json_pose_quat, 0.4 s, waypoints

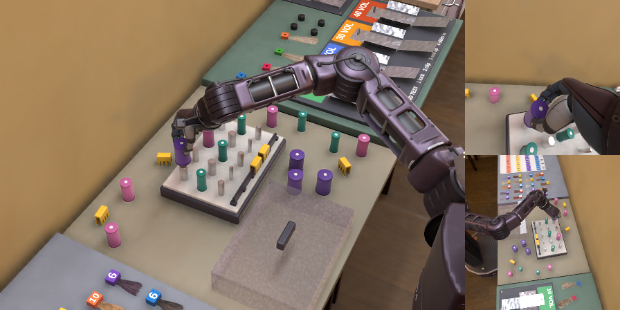R 610 -321 146, 21 15 -97, 58 -82 0, 29, tips 12 18 104, 20 60 105, 5 59 105, -8 34 48, -18 34 43. Base. Camera 319 590 1049, 14 -70 -70, -98 -19 -1
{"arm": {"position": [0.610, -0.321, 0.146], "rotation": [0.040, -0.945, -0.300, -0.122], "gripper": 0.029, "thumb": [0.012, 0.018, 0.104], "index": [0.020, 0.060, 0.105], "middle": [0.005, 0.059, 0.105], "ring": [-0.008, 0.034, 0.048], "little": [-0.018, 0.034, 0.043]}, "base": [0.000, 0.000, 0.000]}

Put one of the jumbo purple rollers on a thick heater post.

{"arm": {"position": [0.610, -0.321, 0.137], "rotation": [0.038, -0.946, -0.300, -0.122], "gripper": 0.014, "thumb": [0.013, 0.032, 0.101], "index": [0.019, 0.052, 0.103], "middle": [0.005, 0.053, 0.103], "ring": [-0.008, 0.035, 0.047], "little": [-0.018, 0.035, 0.043]}}
